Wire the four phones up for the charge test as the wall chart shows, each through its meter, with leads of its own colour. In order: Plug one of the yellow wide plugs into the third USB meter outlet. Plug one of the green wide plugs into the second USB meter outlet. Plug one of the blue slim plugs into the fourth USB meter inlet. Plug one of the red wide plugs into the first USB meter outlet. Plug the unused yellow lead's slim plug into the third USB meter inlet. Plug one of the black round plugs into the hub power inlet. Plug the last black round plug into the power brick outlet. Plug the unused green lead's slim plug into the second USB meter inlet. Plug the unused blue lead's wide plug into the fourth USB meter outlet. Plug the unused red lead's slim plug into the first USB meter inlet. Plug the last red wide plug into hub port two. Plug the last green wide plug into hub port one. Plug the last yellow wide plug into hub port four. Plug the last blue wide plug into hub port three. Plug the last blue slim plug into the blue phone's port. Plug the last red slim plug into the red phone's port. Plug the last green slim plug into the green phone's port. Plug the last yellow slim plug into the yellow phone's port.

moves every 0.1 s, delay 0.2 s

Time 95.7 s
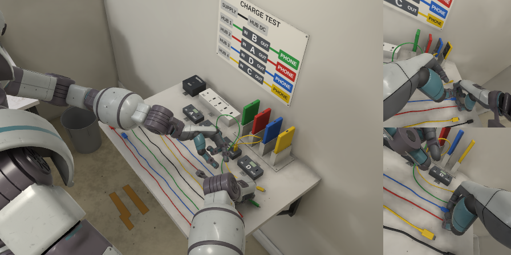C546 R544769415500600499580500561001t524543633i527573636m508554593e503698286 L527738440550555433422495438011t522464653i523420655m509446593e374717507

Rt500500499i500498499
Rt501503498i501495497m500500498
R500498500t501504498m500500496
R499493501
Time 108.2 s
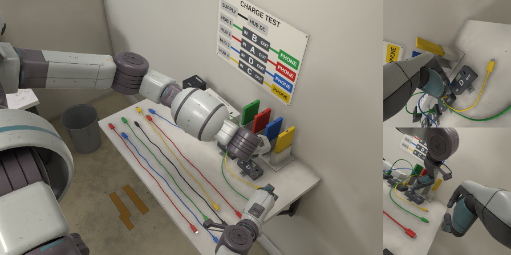C546 R560744398536582545551443564010t524537633i526580635m509555592e487681255 L554753459472588538415496447000t526455654i524428655m509446583e450679484

L501501501500505500500
L502502502500501500500
L503502502500495500500e506499494
L503503501500490500500e508500488
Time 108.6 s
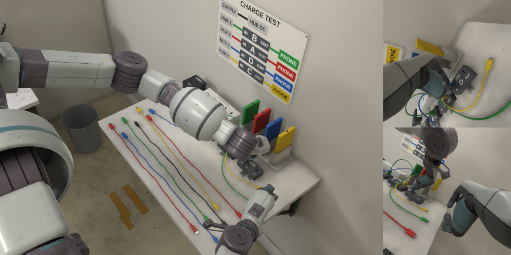C546 R560744398536582545551443564010t524537633i526580635m509555592e487681255 L554753460474588540412496452000t526455654i524428655m509446583e449679485

L502503500500494500500
L500503500500501500500
L498503500500504500500
hold
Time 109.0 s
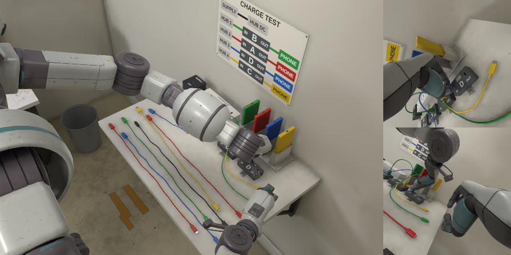C546 R560744398536582545551443564010t524537633i526580635m509555592e487681255 L555754460471588538417496445000t525455653i524428655m509446583e451679483

hold
hold
hold
hold
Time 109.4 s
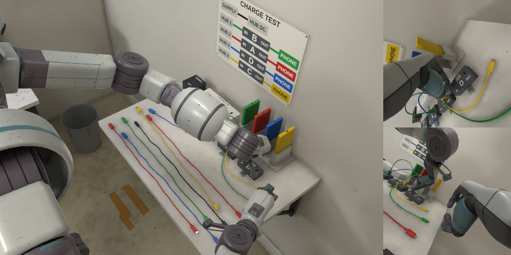C546 R560744398536582545551443564010t524537633i526580635m509555592e487681255 L554754460473588538415497447000t525455653i524428655m509446583e450679484

hold
hold
L500503500500499501500
L500503500500498501500
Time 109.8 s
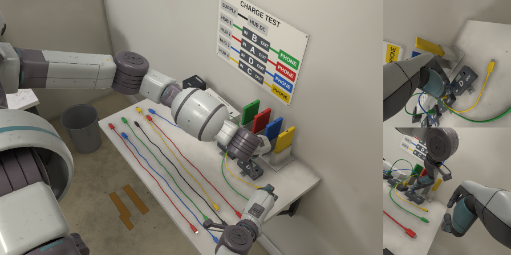C546 R560744398536582545551443564010t524537633i526580635m509555592e487681255 L554754460473588538415497447000t525455653i524428655m509446583e450679484

L500504500500496500500
L500504500500495500500
L499504499500499500500
L499504499500504500500
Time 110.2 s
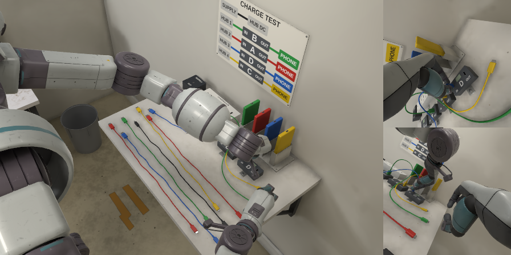C546 R560744398536582545551443564010t524537633i526580635m509555592e487681255 L554754460471588537417496444000t525455653i524428655m509446583e451679482

L499505500500502500500
L499506500500498501500
L500506499500497501500
L500506499
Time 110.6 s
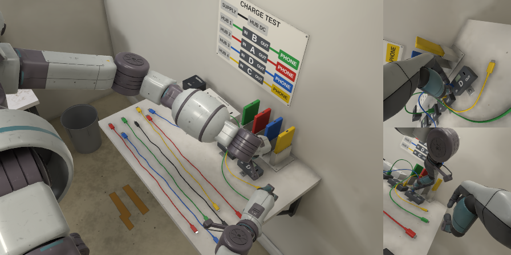C546 R560744398536582545550443564010t524537633i526580635m509555592e487681255 L554754459472588538416497445000t525455653i524428655m509446583e451679483

hold
hold
hold
hold
